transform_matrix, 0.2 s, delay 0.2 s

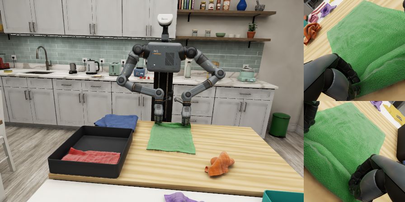R 339 -3 818, -25 -1 -97, 97 1 -25, 0, tips 17 45 121, 24 55 123, 6 57 124, -13 53 121. L 354 183 817, -23 2 -97, -97 -1 23, 2, tips 17 -40 122, 25 -58 124, 6 -59 124, -13 -54 121. Base. Camera 1736 33 1388, -96 -7 -28, -8 100 3
right matrix: -0.011 0.969 -0.247 0.339 1.000 0.009 -0.010 -0.003 -0.008 -0.247 -0.969 0.818; gripper: 0.000; thumb: 0.017 0.045 0.121; index: 0.024 0.055 0.123; middle: 0.006 0.057 0.124; ring: -0.013 0.053 0.121
left matrix: 0.003 -0.974 -0.227 0.354 -1.000 -0.006 0.015 0.183 -0.017 0.226 -0.974 0.817; gripper: 0.002; thumb: 0.017 -0.040 0.122; index: 0.025 -0.058 0.124; middle: 0.006 -0.059 0.124; ring: -0.013 -0.054 0.121
base: 0.000 0.000 0.000

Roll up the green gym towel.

right matrix: -0.011 0.967 -0.255 0.336 1.000 0.009 -0.008 -0.003 -0.006 -0.255 -0.967 0.818; thumb: 0.019 0.051 0.119; index: 0.024 0.050 0.121; middle: 0.006 0.053 0.122; ring: -0.013 0.052 0.121
left matrix: 0.002 -0.973 -0.230 0.352 -1.000 -0.006 0.016 0.184 -0.017 0.230 -0.973 0.818; gripper: 0.000; thumb: 0.018 -0.051 0.118; index: 0.024 -0.051 0.121; middle: 0.006 -0.054 0.122; ring: -0.013 -0.055 0.121
